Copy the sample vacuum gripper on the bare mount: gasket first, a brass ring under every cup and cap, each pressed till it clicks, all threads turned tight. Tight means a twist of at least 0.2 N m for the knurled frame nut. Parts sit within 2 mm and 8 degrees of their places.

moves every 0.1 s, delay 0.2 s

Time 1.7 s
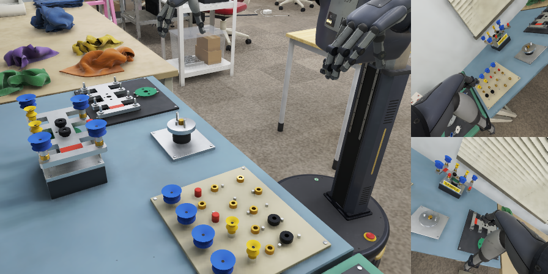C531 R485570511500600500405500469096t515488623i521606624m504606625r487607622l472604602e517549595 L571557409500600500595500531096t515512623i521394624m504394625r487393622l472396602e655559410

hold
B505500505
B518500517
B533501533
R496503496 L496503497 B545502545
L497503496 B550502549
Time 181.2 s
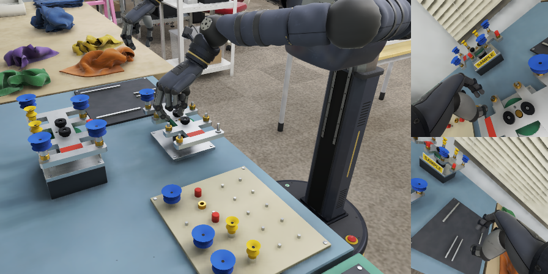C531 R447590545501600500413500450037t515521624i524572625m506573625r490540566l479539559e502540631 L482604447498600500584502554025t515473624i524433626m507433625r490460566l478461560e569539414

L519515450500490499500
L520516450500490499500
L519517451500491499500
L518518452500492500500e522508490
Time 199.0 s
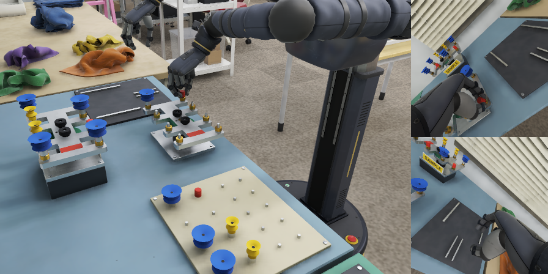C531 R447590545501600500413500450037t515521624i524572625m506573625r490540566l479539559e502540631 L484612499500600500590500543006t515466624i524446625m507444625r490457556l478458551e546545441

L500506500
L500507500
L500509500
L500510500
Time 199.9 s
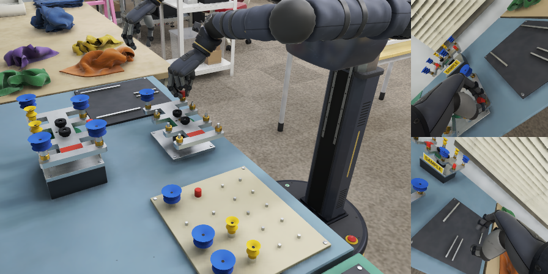C531 R447590545500600500413500450037t515521624i524572625m506573625r490540566l479539559e502540631 L484613499499600500590501543006t515467624i524447625m507445623r490457556l478458551e546545441

L500499499t500502500i500499500m500499500
L500497499t500502500i500498500m501497500
L500490499t500503499i500497500m500496499e501490500
L501481497t500507500i501489500m500492500r500501502l500501502
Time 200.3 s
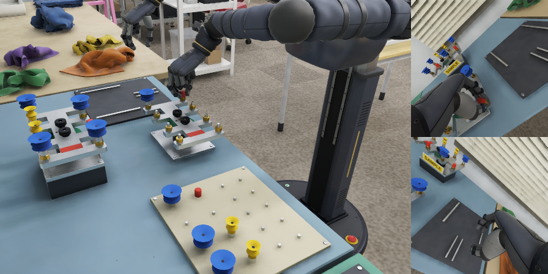C531 R447590545501600500413500450037t515521624i524572625m506573625r490540566l479539559e502540631 L483612498499600500590501543010t515469624i524445625m506443624r490457556l478458551e546545441

L503477483500497500500i500488500m500492501r500500504l500502504
L506478468500494500500t500502500i499492500r500501504l500501503
L508487456500491500500m500497501l501502503
L509496450500487500500r501503504l501502503e520495473
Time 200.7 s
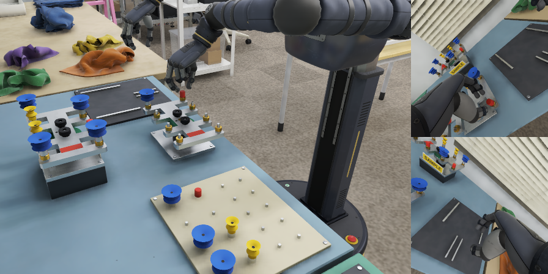C531 R447590545501600500413500450037t515521624i524572625m506573625r490540566l479539559e502540631 L484604494499600500589501546026t515476624i525434625m507435625r490457559l478460554e548540438

L509501448500484500500t500499500r500502505e520497475
L509502449500483500500r500501503e520501476
L509505449500482499500r500500502l500500501e519502479
L509506448500481499500l500499501e518501482
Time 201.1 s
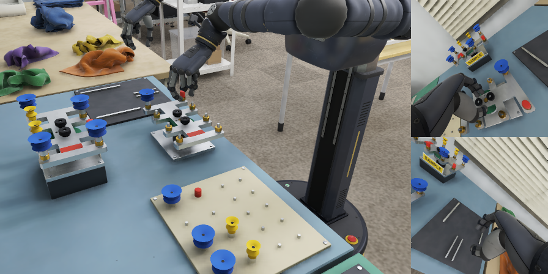C531 R447590545501600500413500450037t515521624i524572625m506573625r490540566l479539559e502540631 L488603472499600500578501563026t515474624i524433625m507433625r490460564l479462558e556538427

L509506448500481500500
L509508449500481500500l501499501
L509510449500480499500
L508510449500480499500l500500501e513505489
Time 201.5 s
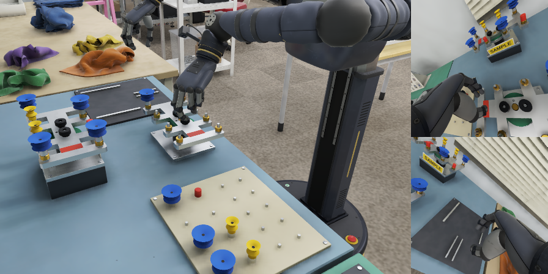C531 R447590545501600500413500450037t515521624i524572625m506573625r490540566l479539559e502540631 L491605450499600500558500582026t515474624i524433625m507433625r490460566l478461559e564539418

L509511450499482500500e514505489
L509512450499483500500e513507490
L509515451500483500500e510510492
L508518455500485500500e508509494
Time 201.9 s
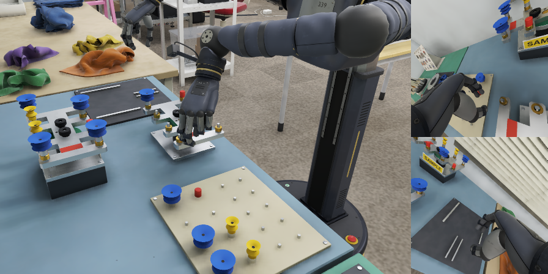C531 R447590545501600500413500450037t515521624i524572625m506573625r490540566l479539559e502540631 L495610427500600500532500595026t515474624i524433625m507433625r490460566l478461560e571542412

L506524466500488500500
L504526477500491500500
L501524489499495500500
L500518497499498500500
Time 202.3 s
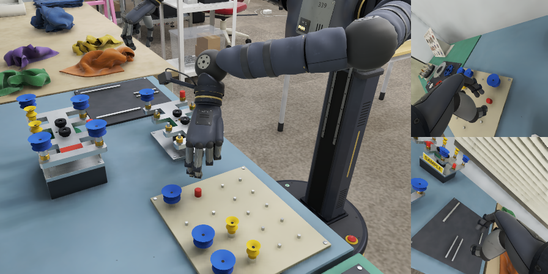C531 R447590545501600500413500450037t515521624i524572625m506573625r490540566l479539559e502540631 L498619410500600501512499599026t515474624i524433625m507433625r490460566l478461560e574547409

L500510500
hold
hold
hold
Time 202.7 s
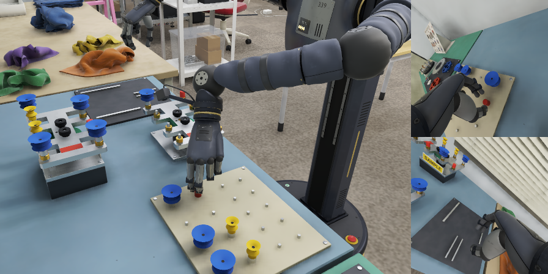C531 R447590545501600500413500450037t515521624i524572625m506573625r490540566l479539559e502540631 L498625408500600500509500600026t515474624i524433625m507433625r490460566l478461560e573552410

hold
L501508501
L501516501
L501518500
L501514500
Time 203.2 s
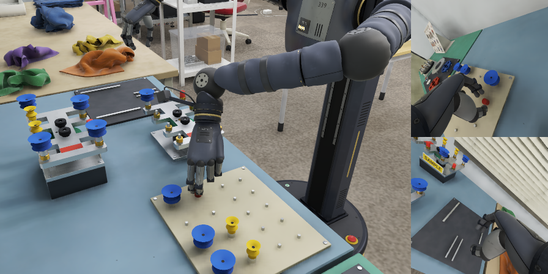C531 R447590545501600500413500450037t515521624i524572625m506573625r490540566l479539559e502540631 L498628409500600500509500600026t515474624i524433625m507433625r490460566l478461560e573552410

L501508501
hold
L500502500
Li500499501
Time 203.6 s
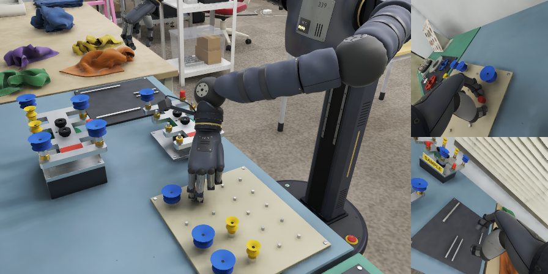C531 R447590545500600500413500450037t515521624i524572625m506573625r490540566l479539559e502540631 L498632409500600500509500600025t515473624i524433625m507433625r490460566l478461560e573555411

Lt501497500i500502500m500504500
Li500504500m500505500
Lt501496500i500504500m500505500
Lt500496500i500504500m500505500
Li500504500m500505500
Lt500496500i500504500m500505500
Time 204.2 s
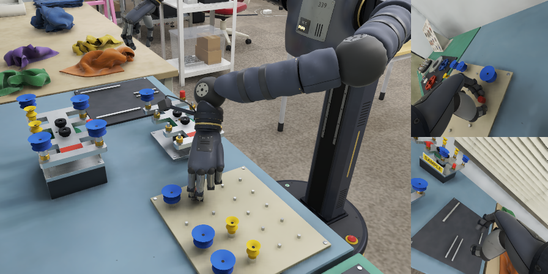C531 R447590545500600500413500450037t515521624i524572625m506573625r490540566l479539559e502540631 L498632409500600500509500600020t515472624i524436625m507438625r490460566l478461560e573556411

Lt500495500i500504500m500502500
Li500504500m500499500
Lt500495500i500505500
Lt500494500i500499500
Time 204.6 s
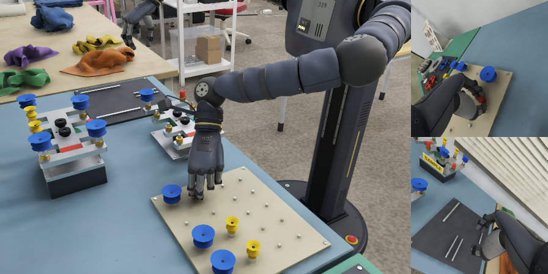C531 R447590545500600500413500450037t515521624i524572625m506573625r490540566l479539559e502540631 L498632409500600500509500600012t515469624i524441625m507442626r490460566l478461560e573556411

L501503500500500500500t501497500i500501500m500501500
Lt501494498i499504499m500503499l501500499
Lt501491497i499508498m499506498r500499498l501500498
Lt501488496i498508497m499506497r500500497l501500497
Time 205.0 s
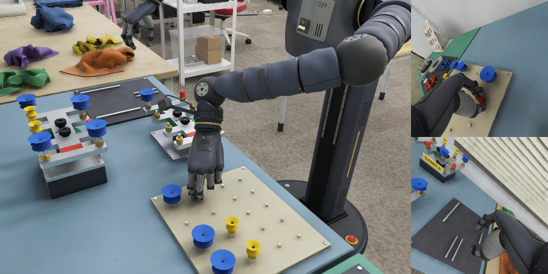C531 R447590545500600500413500450037t515521624i524572625m506573625r490540566l479539559e502540631 L498632409500600500509500600011t514467625i524441626m507440626r490460566l478461560e573555411

Lr500500497
L500501500t502488496i498508497r500500497l501500497
L500499500m500504499r500500497
L500495500
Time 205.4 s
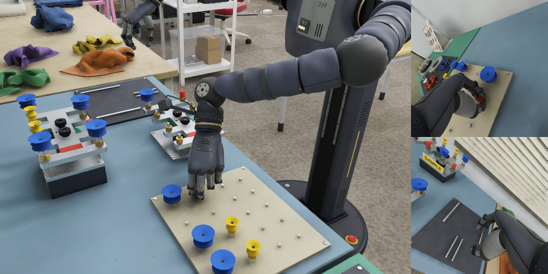C531 R447590545501600500413500450037t515521624i524572625m506573625r490540566l479539559e502540631 L498632409499600500509500600007t514465624i524443626m506443625r490460563l479461557e573556410

L500492501t501492498i499506498m500503499r500500497l500500498e499491500
L501488507500501500500l500500498e499490500
L501484516500504500500l500499498
L502481529500511500500r499499498
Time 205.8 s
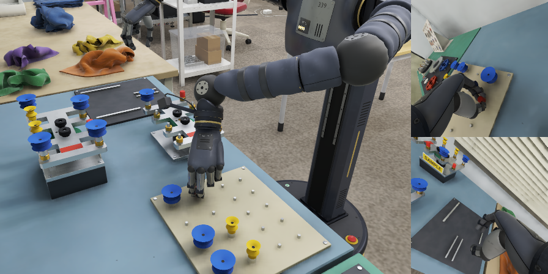C531 R447590545501600500413500450037t515521624i524572625m506573625r490540566l479539559e502540631 L498630409500600500509500600007t514465624i524443626m506443625r491460560l479461554e573554410

L502478540500517500500
L503477547500521500500
L503477550500524500500r500498499l500499499e501483500
L503479551500526500500t501490497i498507498e500483501
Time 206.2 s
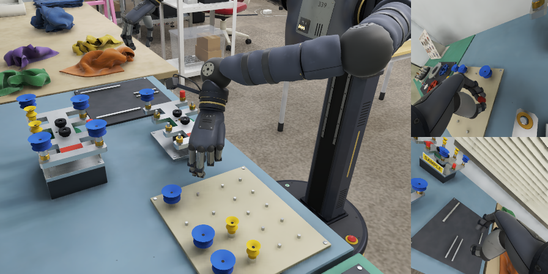C531 R447590545501600500413500450037t515521624i524572625m506573625r490540566l479539559e502540631 L499622420500600500524500597008t514466624i524443626m506443625r490460557l479460552e574549410

L502481551500527500500t502489497m500504499l500499499e497486503
L502482551501526499500t502488496i498508497m500504498r500499499e494489505
L502483550501524499500e492489507
L503487546501519500500t501490497i499507497m500503498e491492507
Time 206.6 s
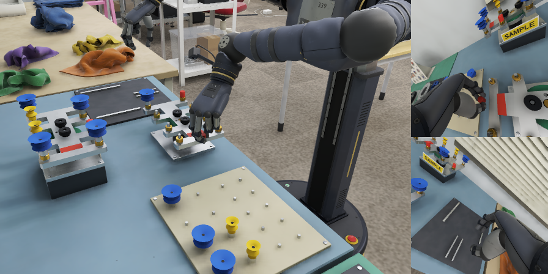C531 R447590545501600500413500450037t515521624i524572625m506573625r490540566l479539559e502540631 L500613442499600499558501581008t514466624i524443626m506443625r490458557l478459551e573543410

L502490539500514500500t501491498i499506498m500502499e488494510
L501496528500509500500e489496509
L501502517
L501503508501501500500
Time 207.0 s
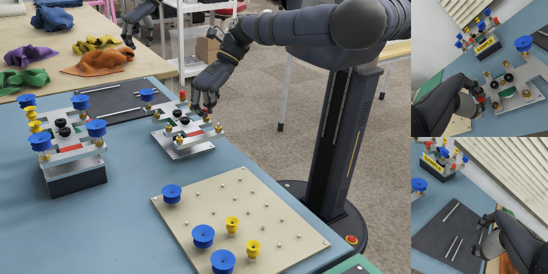C531 R447590545501600500413500450037t515521624i524572625m506573625r490540566l479539559e502540631 L502607462500600500579500561008t514466624i524444625m506443625r490457556l478459551e569539414

hold
hold
hold
hold
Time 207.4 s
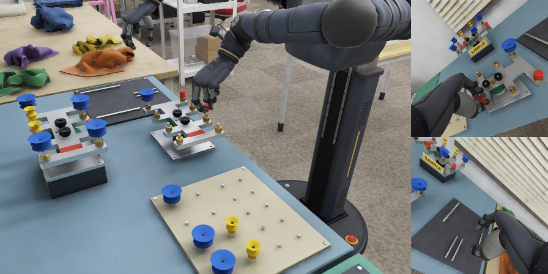C531 R447590545501600500413500450037t515521624i524572625m506573625r490540566l479539559e502540631 L502608467500600500582500558008t514466625i524443626m506443625r490457556l478459551e567539416

hold
L500502500
L500504501
L500505501
L500505500
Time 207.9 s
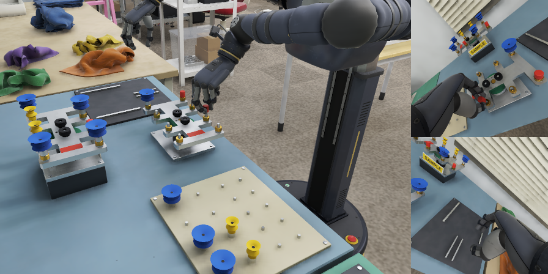C531 R447590545501600500413500450037t515521624i524572625m506573625r490540566l479539559e502540631 L502608467500600500582500558008t514466625i524443626m506443625r490457556l478459551e567539416

L501505500
L501505500
L500505500
L500504500
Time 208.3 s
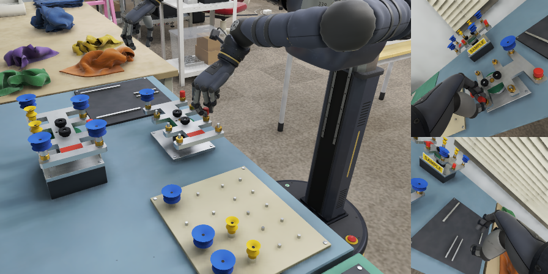C531 R447590545501600500413500450037t515521624i524572625m506573625r490540566l479539559e502540631 L502611467500600500582500558008t514466625i524443626m506443625r490457556l478459551e566541416

hold
L500500500
hold
hold
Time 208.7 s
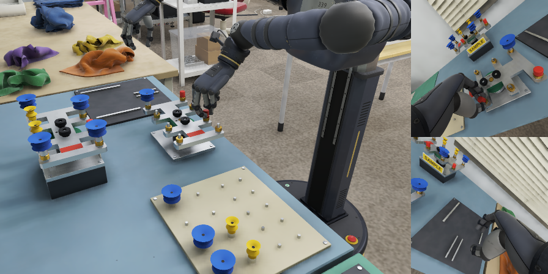C531 R447590545501600500413500450037t515521624i524572625m506573625r490540566l479539559e502540631 L502612467500600500582500558008t514466625i524443626m506443625r490457556l478459551e566542416

L500501500t503486496i498509497m500505499r500500501l500500501
L500502500t504481493i498511495m500507497
L500504500r499500500
L500505500t504479492i497512495m500508496l500500499
L500505500t504477491i496513495m499509496r500499499
L500506500t505474489i496514494m499509496
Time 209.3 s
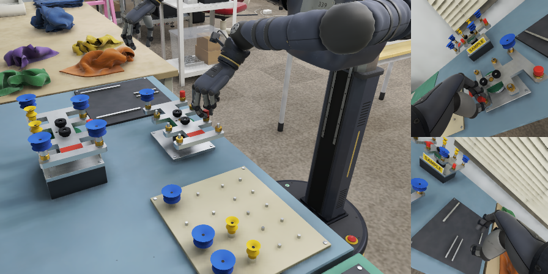C531 R447590545500600500413500450037t515521624i524572625m506573625r490540566l479539559e502540631 L502612467500600500582500558006t514465624i524444625m506444625r490458557l478458552e566542416

L500508500
L500509499
L500509500
L500510500
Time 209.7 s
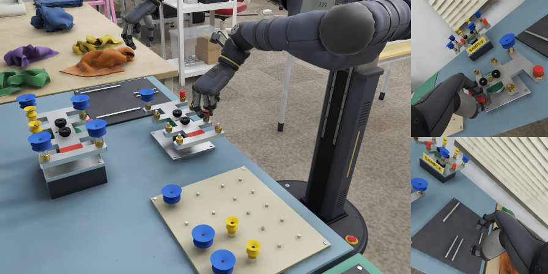C531 R447590545500600500413500450037t515521624i524572625m506573625r490540566l479539559e502540631 L502613467499600500582501558006t513465624i523444625m506444624r490457556l478458551e566543416

hold
Lt505474490i498512496m500510496
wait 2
L500505500t503480493i499510496m500508497
L500500500500500500500t501493498i500503499m500503499
L500499500t500501500i499499500m500499500
L499497500t500502500i499498500m500498500
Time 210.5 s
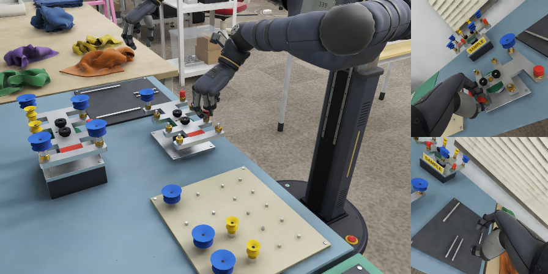C531 R447590545500600500413500450037t515521624i524572625m506573625r490540566l479539559e502540631 L502613467499600500582501558006t513465624i523444625m506444624r490457556l478458551e566543416

L500490500t500503500i499497500m500497500
L501482497t500504500i500496500m500496500e504487499
L504477484500498500500t501511500i500487500m500487500r500502503l501501504e515484490
L507478469500496500500t502510500i501487500r500501503l500501503e524486485
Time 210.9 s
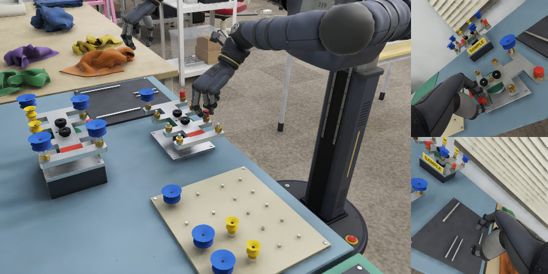C531 R447590545501600500413500450037t515521624i524572625m506573625r490540566l479539559e502540631 L502611467499600500582501558012t513469624i523442626m506441625r490457556l478458551e566542416

L510487457500493500500t502506500r500502506l501502505
L511496452500491500500m500497501r500501504l500501503
L512502450500489499500l500500503
L512504450500488499500r500500502l500500503e528502486
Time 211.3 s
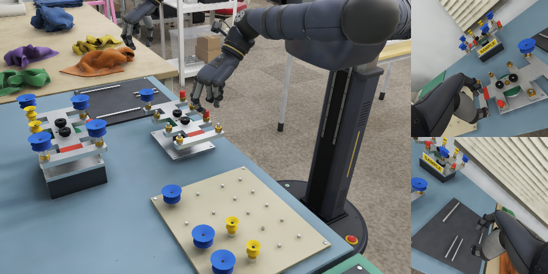C531 R447590545501600500413500450037t515521624i524572625m506573625r490540566l479539559e502540631 L504602455498600500578501563035t515479625i523428626m506429625r490458560l478460554e575536410

L511504450500487500500r500500502l501500502e527501488
L511504450500486500500r500500502e525502490
L512505450500485500500r500500502l501500501
L511506449499485500500
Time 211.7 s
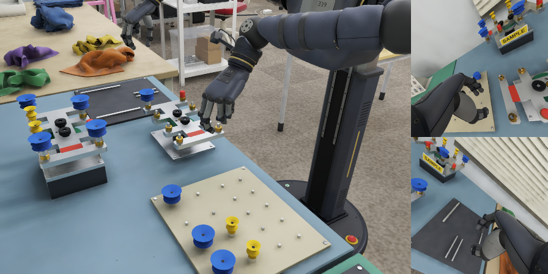C531 R447590545501600500413500450037t515521624i524572625m506573625r490540566l479539559e502540631 L509603434499600500566501575036t515479625i524428626m506428625r490459564l478461558e588538403

L511508450499486500500r500501501
L512509451500486499500e517504495
L512510451500485500500e512503497
L511510451500486500500
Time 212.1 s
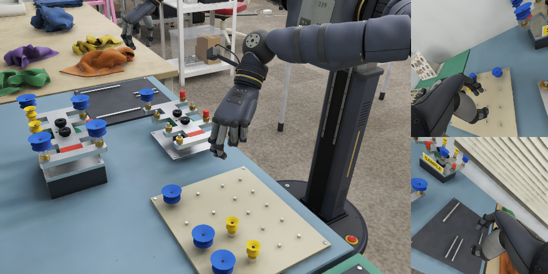C531 R447590545501600500413500450037t515521624i524572625m506573625r490540566l479539559e502540631 L514606411499600500548501588036t515479625i524428626m506428625r490459565l479461559e598541399

L511511451500487500500
L511511451499487500500
L511512452499488500500
L510512454500489500500e501504500
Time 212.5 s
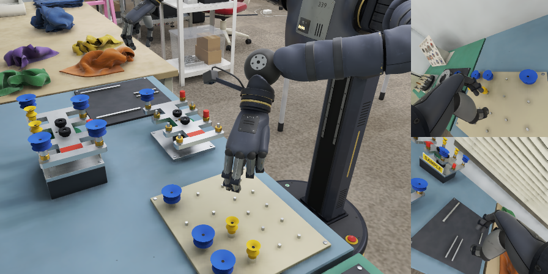C531 R447590545501600500413500450037t515521624i524572625m506573625r490540566l479539559e502540631 L518611390500600500528500596036t515479625i524428626m506428625r490460566l479461559e603543398

L510511459500491500500
L508509466499494500500
L505510477499496500500
L503510486
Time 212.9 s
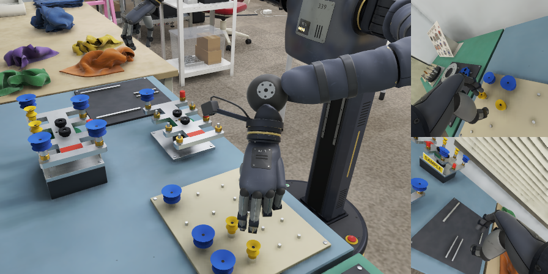C531 R447590545501600500413500450037t515521624i524572625m506573625r490540566l479539559e502541631 L523616370500600501512499599036t515479625i524428626m506428625r490460566l479461559e604546398

L501506494
hold
hold
hold
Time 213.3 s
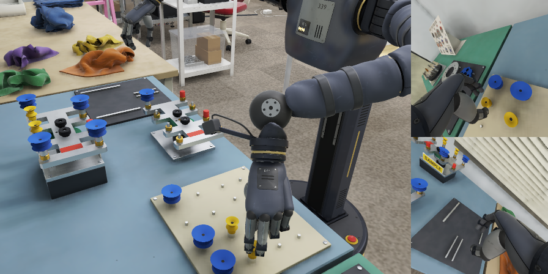C531 R447590545501600500413500450037t515521624i524572625m506573625r490540566l479539559e502541631 L524620363500600500509500600036t515479625i524428626m506428625r490460566l479461559e604548398

hold
L501508500
L501516501
L501520501
L500520500
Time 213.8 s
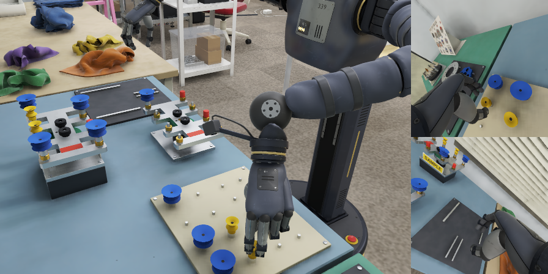C531 R447590545501600500413500450037t515521624i524572625m506573625r490540566l479539559e502541631 L525621363500600500509500600036t515479625i524428626m506428625r490460566l479461559e604548398

L500517500
L500514501
L500508500
hold
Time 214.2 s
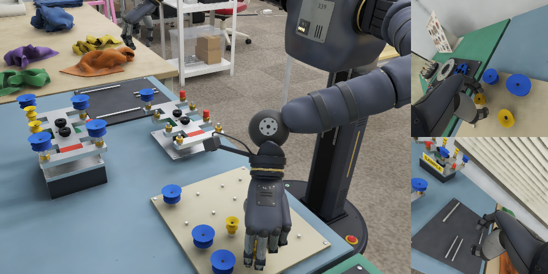C531 R447590545501600500413500450037t515521624i524572625m506573625r490540566l479539559e502541631 L525629363500600500509500600036t515479625i524428626m506428625r490460566l479461559e602552398

hold
hold
Lt500494500i500506500m500505500
hold
Lt500495500i500506500m500505500
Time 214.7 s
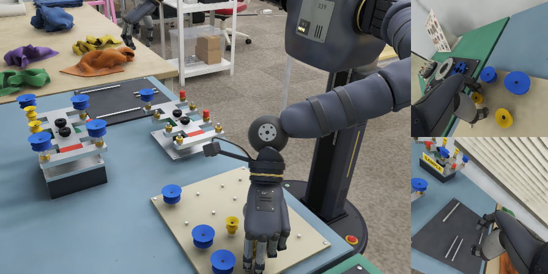C531 R447590545501600500413500450037t515521624i524572625m506573625r490540566l479539559e502541631 L525631363500600500509500600036t515479625i524428626m506428625r490460566l479461559e602553398

Lt500495500i500506500m500505500
Lt500495500i500506500m500505500
Lt500495500i500506500m500506500
Lt500495500i500506500m500506500
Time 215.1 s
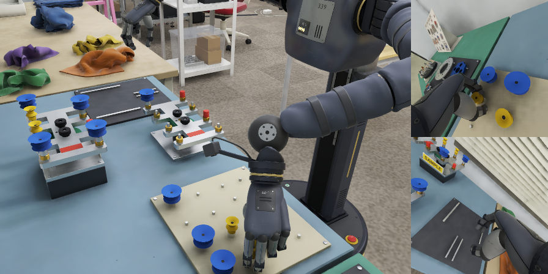C531 R447590545501600500413500450037t515521624i524572625m506573625r490540566l479539559e502541631 L525631363500600500509500600020t515471625i524436626m506435626r490460566l479461559e602553398

Lt500495500i500506500m500506500
Lt500495500i500507500m500506500
Lt500497499i500503499m500502499
Lt501491497i499505498m500503498r500500499l500500499
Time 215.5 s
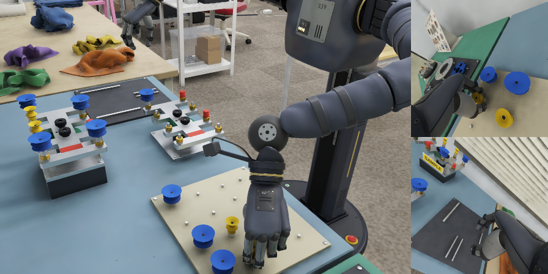C531 R447590545501600500413500450037t515521624i524572625m506573625r490540566l479539559e502541631 L525631363500600500509500600010t515467625i524442626m506442626r490460566l479461559e602553398

Lt501485495i498506497m500505497r500500497l500500497
L500499500t502484495i498507497m500506497
L500497500i498509497m500508497r500500497l501500497
L500494500r500500497
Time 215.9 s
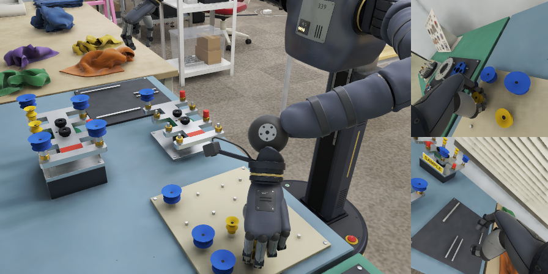C531 R447590545501600500413500450037t515521624i524572625m506573625r490540566l479539559e502541631 L525631363500600500509500600007t515465624i524444626m506443625r490460564l479461557e602553398

L501493500m499507497r500500497l501499498
L500489501r500500497l500500498
Re500500500 L499483502e502490500
L494478510501501500500r500499497l500500498
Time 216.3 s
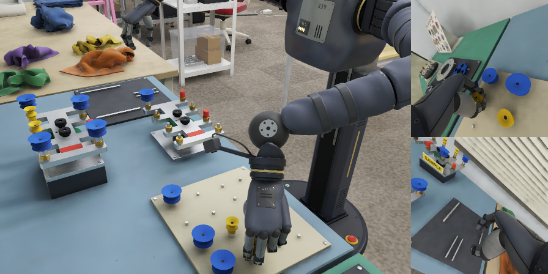C531 R447590545501600500413500450037t515521624i524572625m506573625r490540566l479539559e502541631 L525629363500600500509500600005t515465624i524445626m506444625r491460560l479460554e602552398

L487476524501504500500
L481478536500507500500
L477483541500508500500r499499499l500499499
L476487544500509500500e484492504
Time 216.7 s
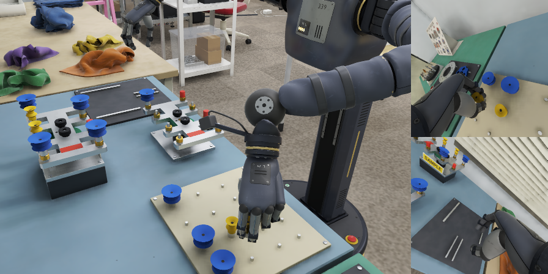C531 R447590545501600500413500450037t515521624i524572625m506573625r490540566l479539559e502541631 L521620370500600500513500599005t515464624i524445626m506444625r491459557l479460552e603548398

L476489545500510500500e482491505
L475488545500511500500r500498499l500499499e481492506
L475489545500512500500e480494507
L475489546500513500500e480492508
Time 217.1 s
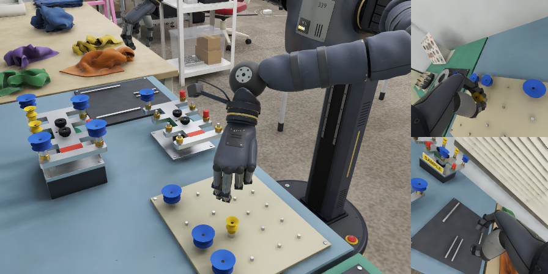C531 R447590545501600500413500450037t515521624i524572625m506573625r490540566l479539559e502540631 L511614389500600500526500596005t515464624i524445626m506444625r490459557l478459551e596545400

L476489545501513500500
L476490545501512500500
L476492545500512500500
L475494546500513500500e474495514
